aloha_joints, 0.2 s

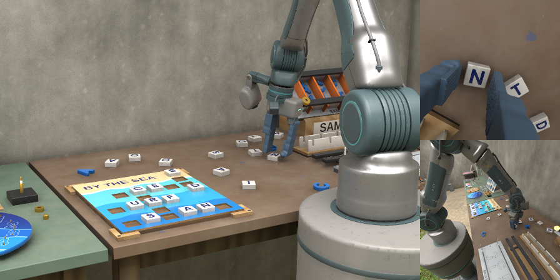R joints 27 30 114 14 30 35, 510 -214 29, 16 5 -99, 95 26 17, 37. Torso joints 96. Base. Camera -692 1090 528, 71 -65 -26, -67 -74 0
[0.477, 0.524, 1.983, 0.242, 0.522, 0.618, 0.41, 0.096, 0.000, 0.000, 0.000]

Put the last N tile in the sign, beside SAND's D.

[0.477, 0.540, 1.989, 0.252, 0.500, 0.607, 0.41, 0.096, 0.000, 0.000, 0.000]
